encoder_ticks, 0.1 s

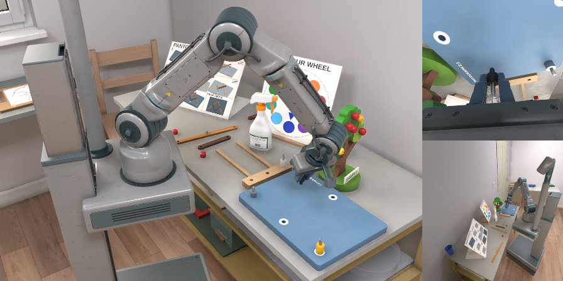R joints 39 40 12 106 22 54 42, 488 -132 87, -4 50 -86, -100 -8 0, 18. Torso joints 446. Camera 2 -1087 852, 19 83 -52, 97 -25 -4
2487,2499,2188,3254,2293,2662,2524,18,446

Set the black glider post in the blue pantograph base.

2479,2563,2167,3135,2291,2705,2556,0,446
